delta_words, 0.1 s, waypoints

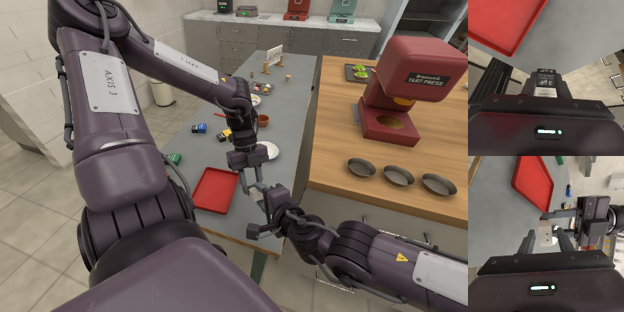R 72 456 332, -32 48 82, -18 -88 45, 45. L 55 473 371, 18 88 -45, 93 -1 35, 37. Camera 557, 0 68 73, 100 0 0

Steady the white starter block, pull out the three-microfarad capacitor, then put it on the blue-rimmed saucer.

R left 1 down 2 away 3 tipaway 0 L right 0 close 16
